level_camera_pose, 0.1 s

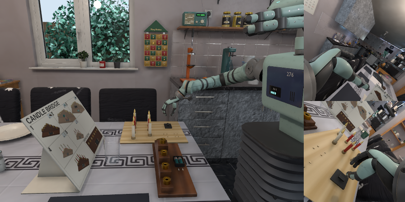R 109 367 1072, -9 100 -1, -99 -10 -6, 22, tips 13 22 104, 20 57 105, 6 56 105. L 165 -40 325, -87 15 47, 48 4 88, 81, tips 13 10 103, 18 -89 104, 3 -89 105. Base. Camera 464, 0 26 97, 100 -2 0
R527592518491600499401490494022t500500500i500500500m500500500 L541490331413515547548504588081t500500500i500500500m500500500 B500500500

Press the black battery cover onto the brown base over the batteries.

R527598522493600499400493495021i499500500m500501500
